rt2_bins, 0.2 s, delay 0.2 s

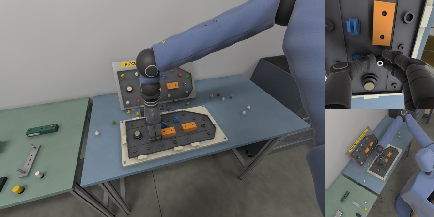R 561 29 31, -10 -1 -99, -97 -22 10, 15, tips 0 -21 176, 15 14 177, -15 19 179. Head -2 43. Camera 140 -6 594, 73 -2 -68, -3 -100 0

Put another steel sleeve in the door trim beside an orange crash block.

0 128 128 131 128 128 128 228 128 128 128 128 128 129 128 127 129 128 128
